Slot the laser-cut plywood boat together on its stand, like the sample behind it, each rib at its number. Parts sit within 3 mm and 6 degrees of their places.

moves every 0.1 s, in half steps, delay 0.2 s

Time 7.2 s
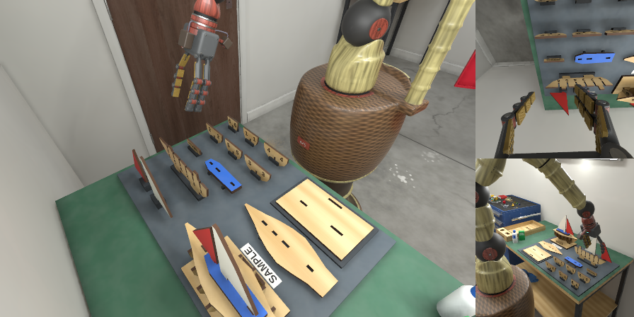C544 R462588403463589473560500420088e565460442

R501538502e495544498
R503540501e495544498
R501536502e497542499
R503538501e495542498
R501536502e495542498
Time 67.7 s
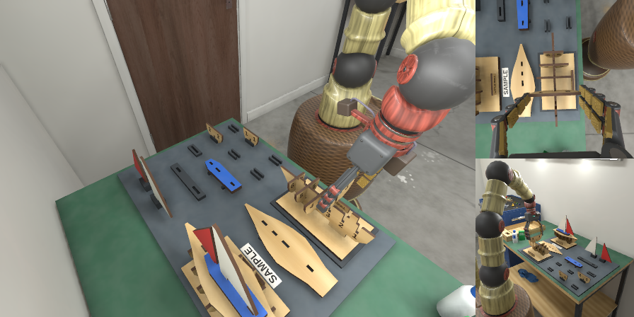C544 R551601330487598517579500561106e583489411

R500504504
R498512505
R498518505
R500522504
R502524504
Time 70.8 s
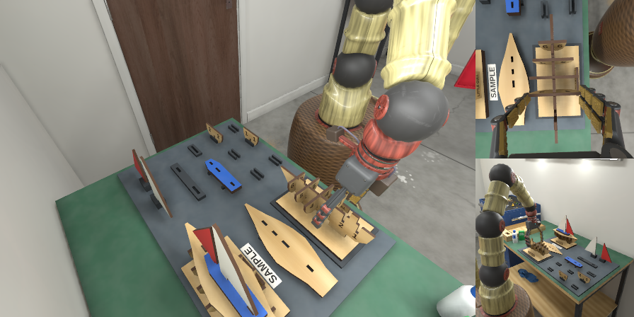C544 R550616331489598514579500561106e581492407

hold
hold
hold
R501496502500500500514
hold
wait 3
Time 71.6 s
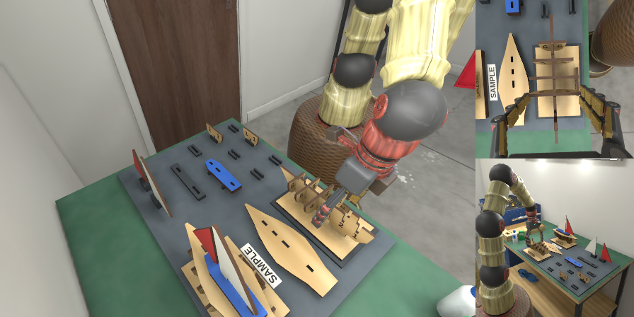C544 R550616331490599514579500561106e581492407

hold
hold
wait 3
R500478504500500500482
R497460508498504501500
R477450528486516502500
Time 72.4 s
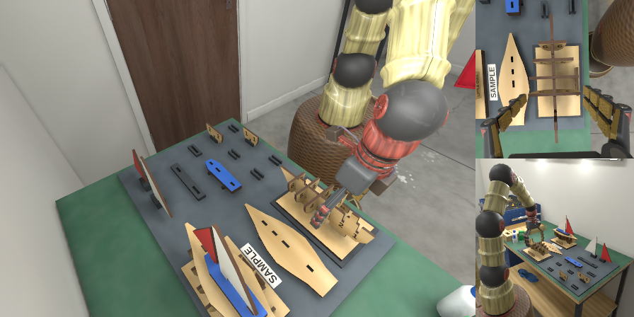C544 R550615331490598514579500561120e582492408

R456458553474528501500
R442472572463534501500
R437488574460536505500
R437496574458536508500
R436496573458536510500
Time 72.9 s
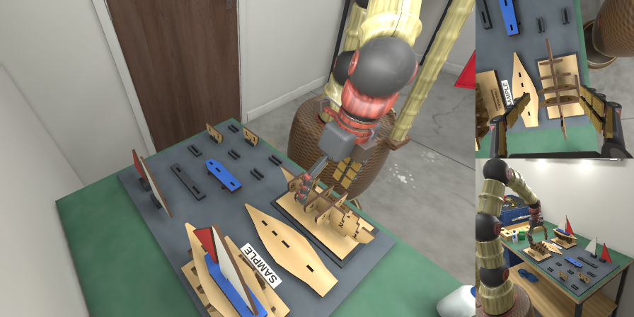C544 R541607342490599496590511542102e585485431

R432496579463538506500
R427496586470542502500
R421496592477544497500
R420496595483544492500
R420498595491544489500
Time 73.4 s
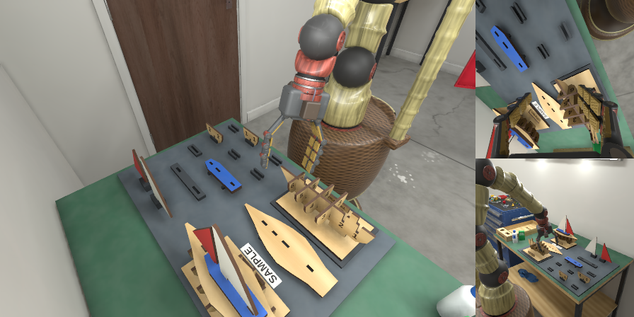C544 R521607364478592468597522499102e594485450

R418500596493546485500
R419500598495548485500
R419498598497548484500
R419498598498548486500
R419500598495550489500
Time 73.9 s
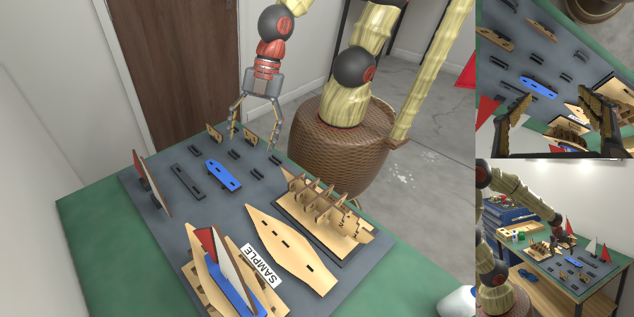C544 R502606386478592469592509462102e593485449

R421502597495550494500
R425506591495548498500
R437522574495538502500
R454538554496528506500
R475540531500516504500
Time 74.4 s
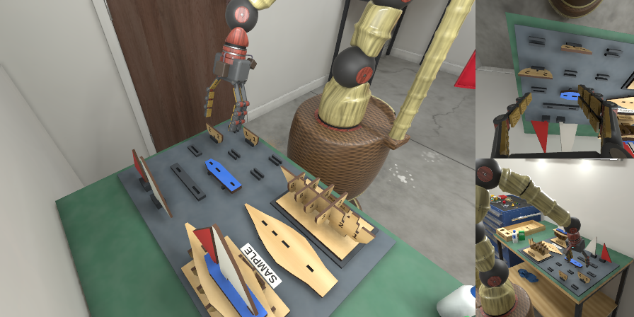C544 R482608410473592473568499427102e584485447

R491532513501508502500
R497516503
hold
hold
hold
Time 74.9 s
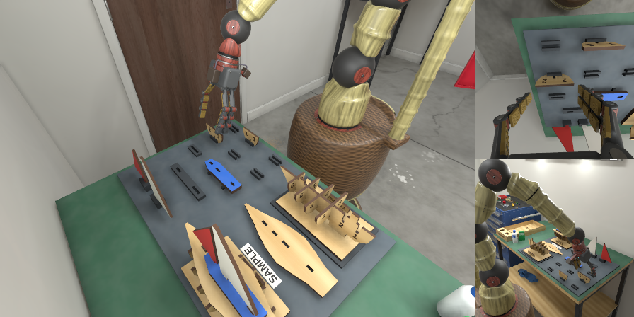C544 R477616416468591475560499420102e579487447

R502498499
hold
R504498498
R504498498
R502498499
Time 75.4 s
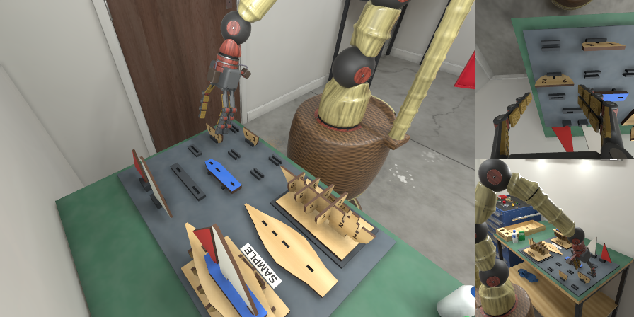C544 R477616416468591475560499420102e579487447

hold
hold
R501512502
R501526502
R501532502
R501524502
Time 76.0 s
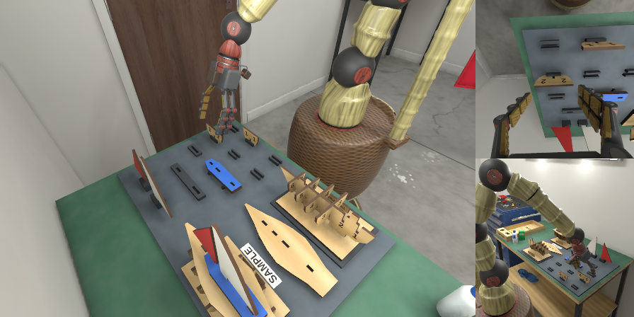C544 R477618415468591475560499420102e577488446

R502512504
hold
hold
R503496501501500502478
hold
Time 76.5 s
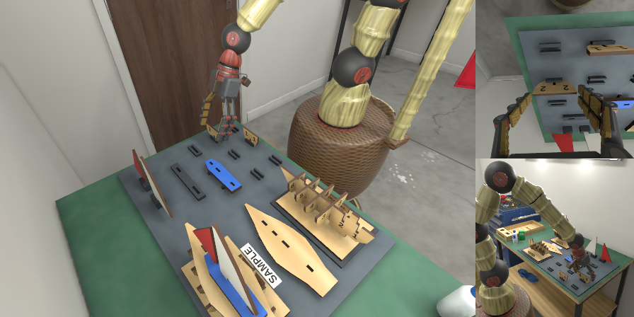C544 R477622416468591475560499420102e575489446

R503498501500500500500
hold
hold
hold
hold
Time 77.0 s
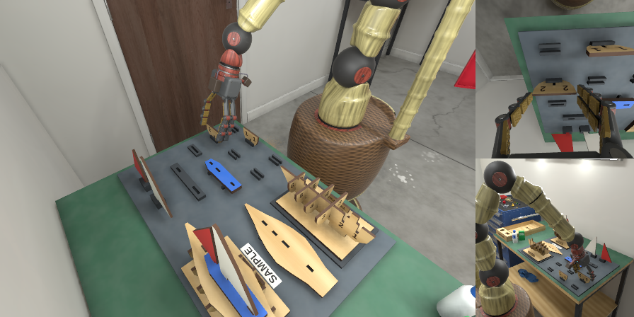C544 R477622416468591475560500420092e575489446

hold
hold
hold
hold
hold
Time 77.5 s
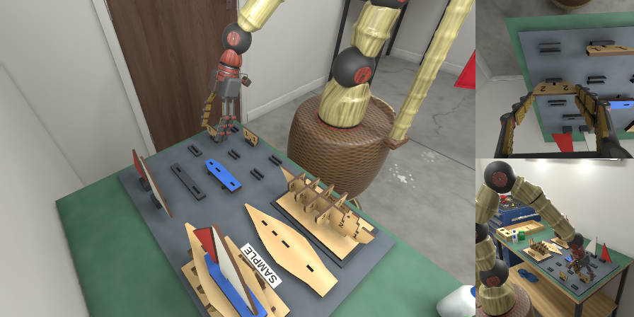C544 R477622416468591475560500420090e575489446

hold
hold
R499496503
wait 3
R503476501
R504452498500498500500
R512420488500494500500
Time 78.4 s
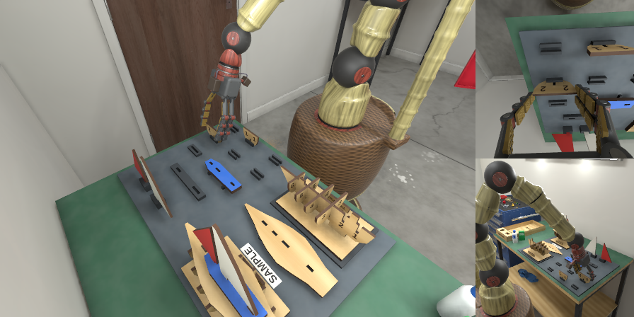C544 R477621416468591475560500420090e576488446

R525404473500488500500
R545404449500476500500
R564422427500464500500
R576450411499456498500
R584470403497452499500
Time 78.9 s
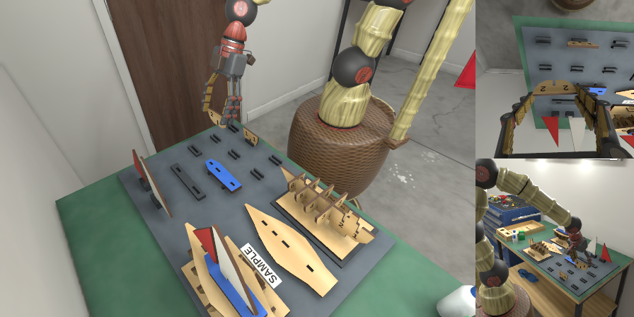C544 R485600406471591471572501431090e592484449

R587486402497450499500
R589492401497448499500
R589496401497448499500
R587498400497448497500
R587498402497450497500
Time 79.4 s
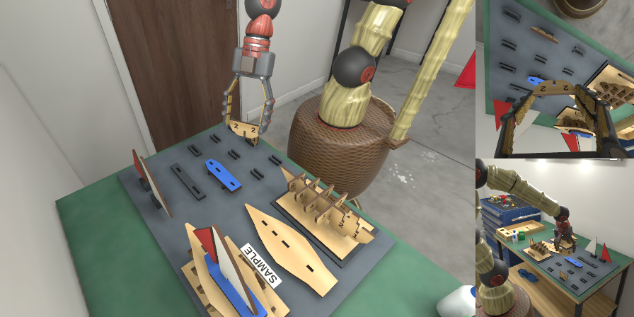C544 R507596381486591462595502468090e597484451

R587498402498450496500
R589498401497450499500
R587498402497448499500
R588498403497448499500
R588496403497450497500
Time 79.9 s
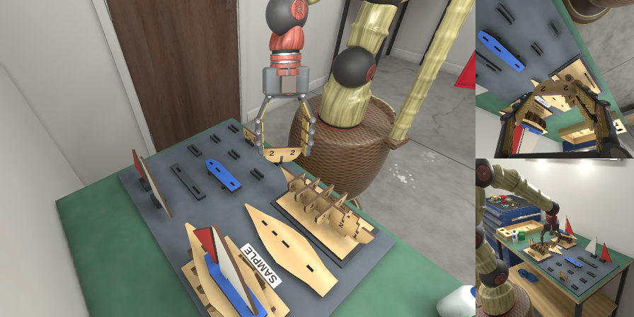C544 R529596355503592460599501511090e592485448

R588498403497450497500
R585498405497452497500
R574500416499456498500
R561502431497464499500
R540510458497476497500
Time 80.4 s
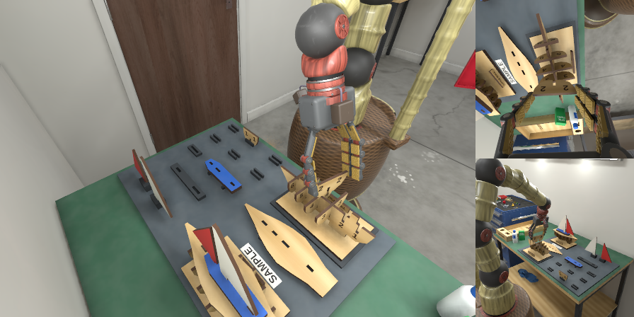C544 R550597330520592466586500551090e584486434

R522514481497488497500
R509510496
hold
R501498502
hold
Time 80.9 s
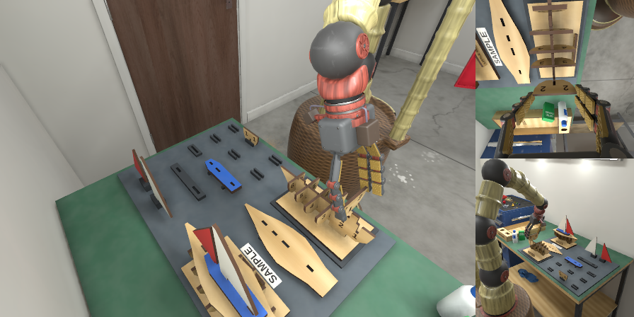C544 R556599324525591467580500561090e582487429

R501500502
R501504502
R499512503
R499518503
R502522504
R502524504
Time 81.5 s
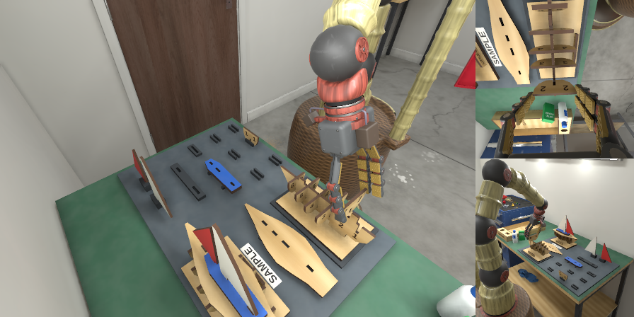C544 R555602324525591467580500561090e581488427

R502524504
R501524502
R501518502
R503514501
R503510501
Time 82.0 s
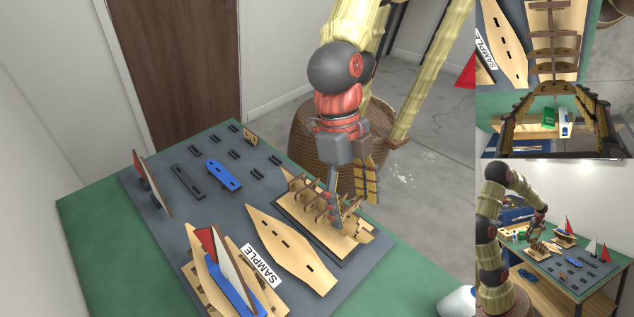C544 R555608324525591467580500561090e580489425

hold
hold
R502512504499500498500
R502520504498500496500
R502528504
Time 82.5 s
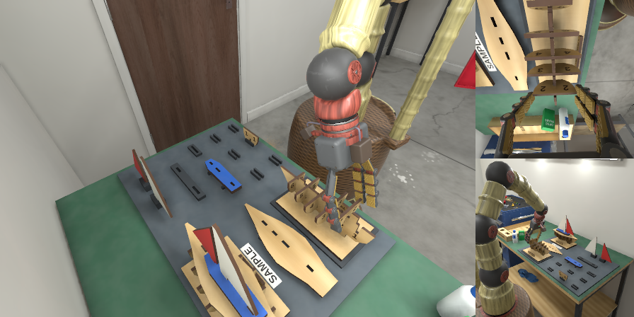C544 R555609324525591467580500561090e580490424

R502532504
R502520504
R504510505
hold
R502498504
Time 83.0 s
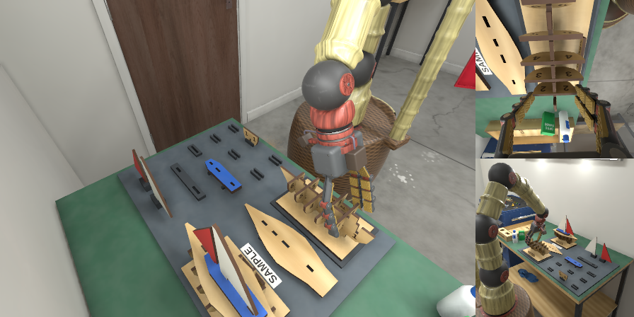C544 R555614324526590466580499561090e578491422

R502496504
hold
hold
hold
hold
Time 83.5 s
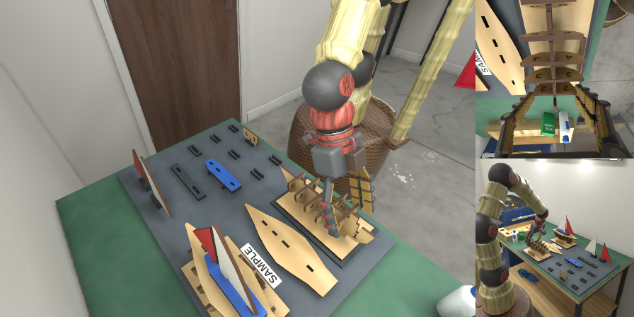C544 R555614324526590466580500561090e578491422

hold
R502496505
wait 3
R502496504500500500514
hold
hold
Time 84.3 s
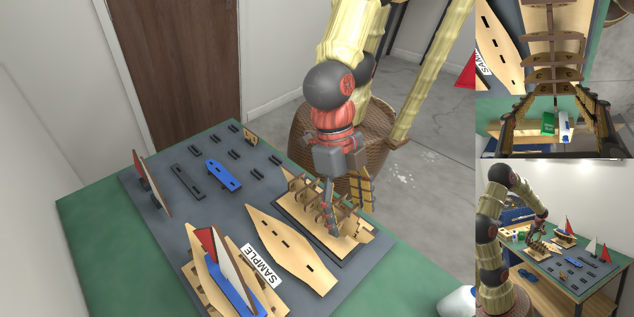C544 R555614324526590466580500561090e579491423

R502496504501500497500
R499496503
hold
hold
hold
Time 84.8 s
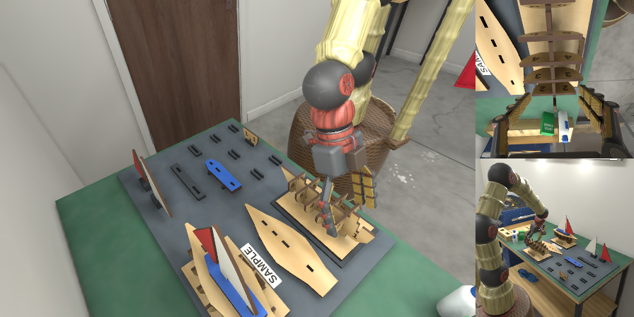C544 R556614324527590466580499561104e578491422

R501476502500500500478
R495456509500504500500
R479450540501520502500
R460462577501538502500
R447476601501552502500
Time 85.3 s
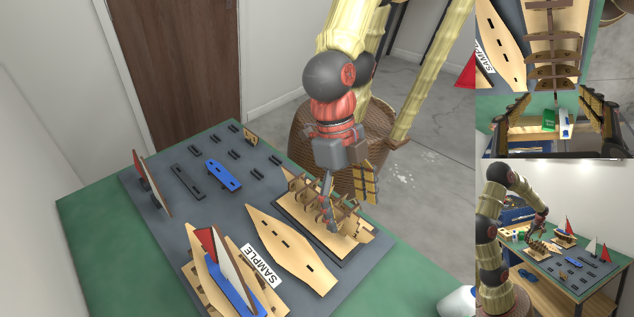C544 R553607329523590464585500553102e581489428

R440488610503556501500
R436498612503558501500
R434500613503560501500
R435500615503560503500
R435498615503560503500
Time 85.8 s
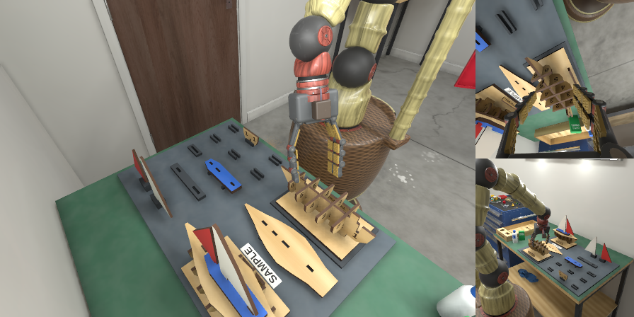C544 R539605354505590457600499510082e593486449

R435498615503560501500
R434498617504560500500
R434500617504560500500
R433500615504560500500
R435502615504560500500
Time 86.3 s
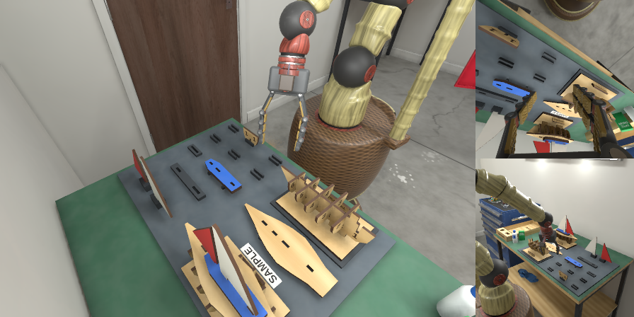C544 R520605386482591462589499454082e607486458

R438508611506558499500
R450524595505548498500
R461540570505536498500
R479544540504522500500
R491534519
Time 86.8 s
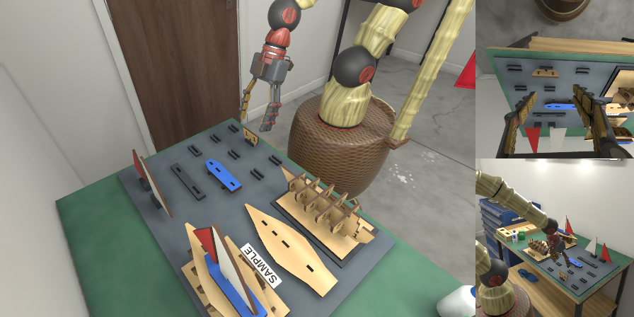C544 R508610408471592474564498423082e608486454

R500518509
R500504504
hold
hold
hold
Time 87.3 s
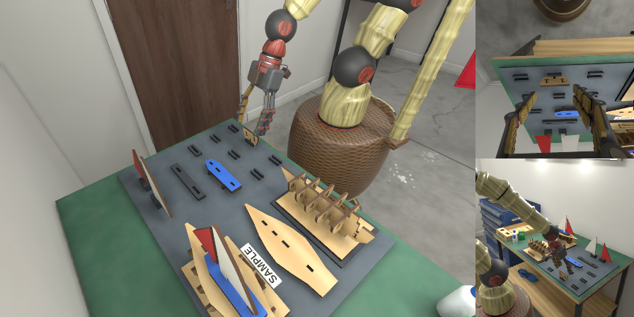C544 R507615410469592476561500421082e605486453

hold
R500498500
hold
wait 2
R501512502
R501528502
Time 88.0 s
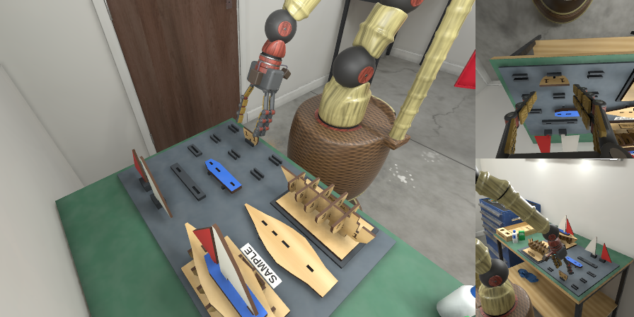C544 R507615410469592477561500421082e604486453

R501532502
R501524502500502500500
R502512504
hold
hold
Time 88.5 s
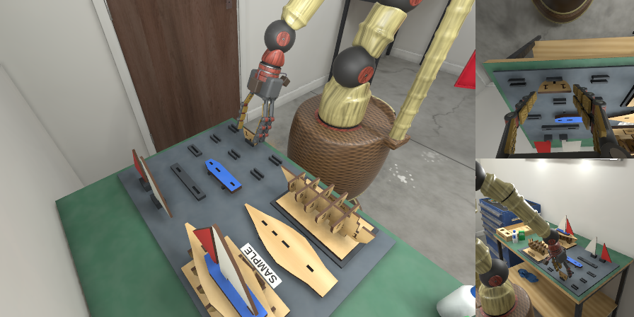C544 R507622410470592477560500420082e599487451

R501496502500500500478
hold
hold
hold
hold
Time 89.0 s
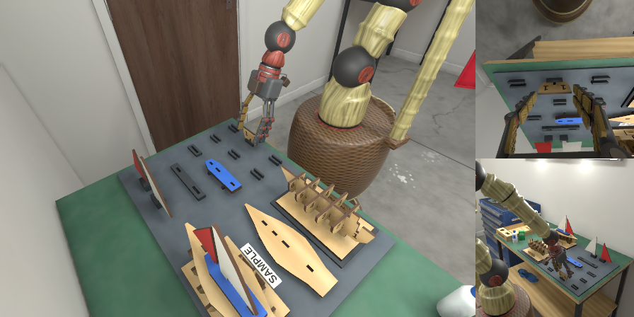C544 R507622410469592477560500420082e599487451

hold
hold
hold
hold
hold
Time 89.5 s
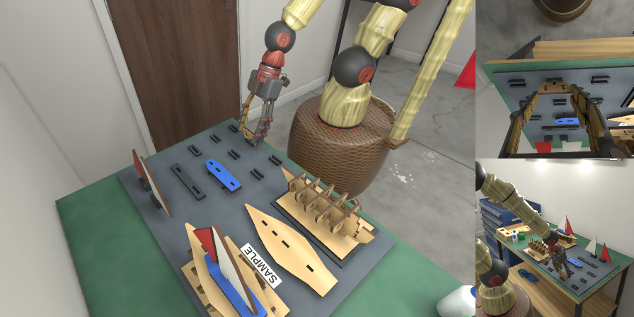C544 R507621410469592477560500420070e599487451

hold
hold
R501478502
R502456499500498500500
R506426493500496500500
R512406482500490500500
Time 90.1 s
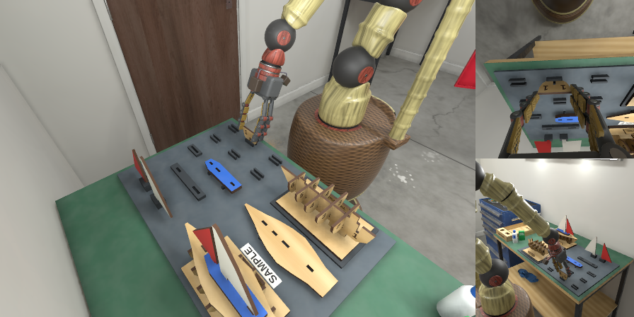C544 R507617410470592477561500420070e603486452

R526400460500480500500
R538410437499468498500
R549430414497458499500
R555450403497452499500
R561470396497448499500
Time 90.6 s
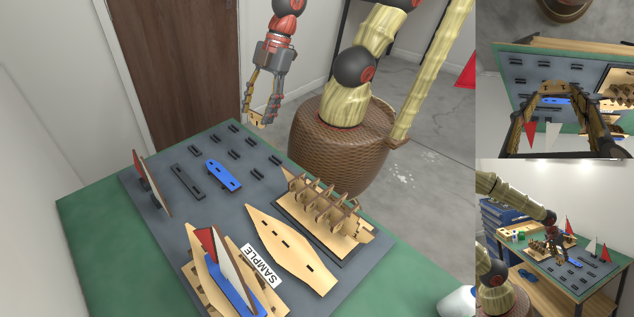C544 R514596397474592472576501435070e614486460

R564480394497446499500
R566490394497446499500
R566494394497446499500
R566496394497446499500
R566496394497446499500
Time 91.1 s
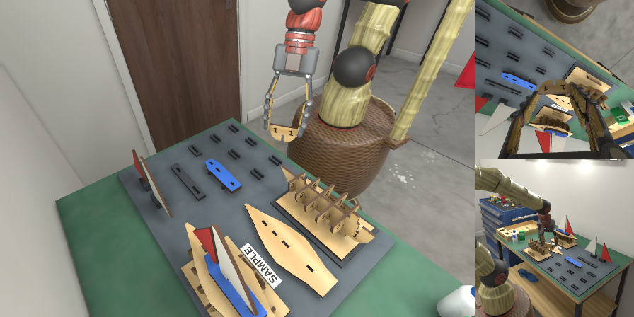C544 R532591367491593463598502480070e605484461

R566498394497446499500
R564498394497446499500
R564498394497446499500
R565498396497446497500
R565500396497448497500
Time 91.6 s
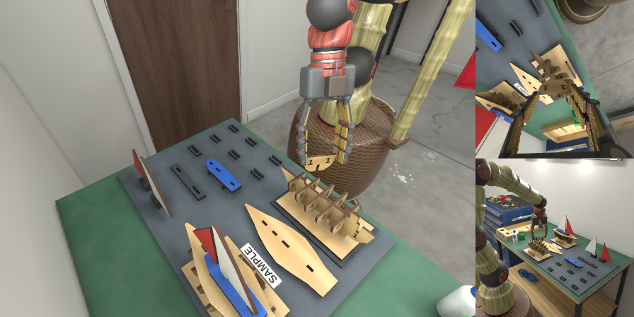C544 R546591342506593463597502522070e592483448

R561502400497450499500
R551512418497458499500
R540524438497468499500
R525530467497482497500
R510526489497492499500
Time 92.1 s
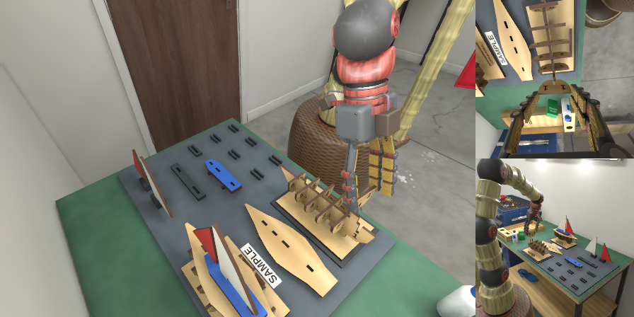C544 R560595318521593469580502559070e584486428

R503516501
hold
hold
hold
R501504502
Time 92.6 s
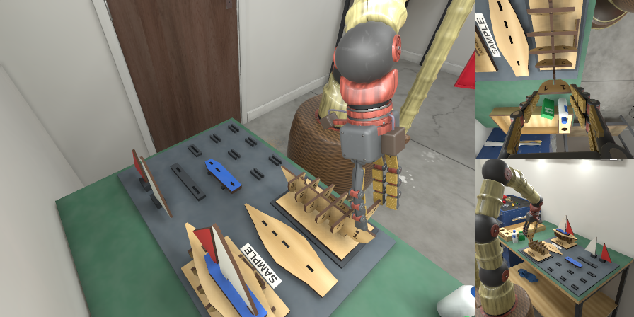C544 R561598317522592468579502561070e583487425

R502512504498500501500
R502520504
R502522504
R501522502
R501522502
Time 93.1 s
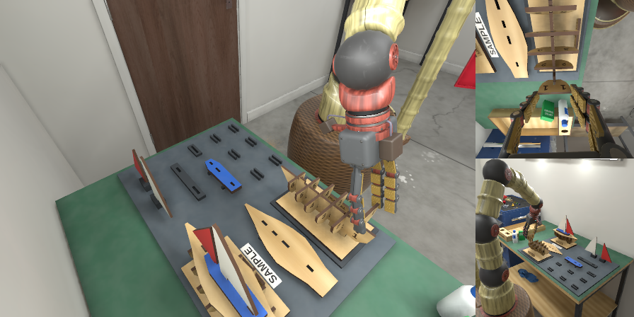C544 R561602317522592468579502561070e582488424

R501520502
R501516502
R500510504
R500508504
hold
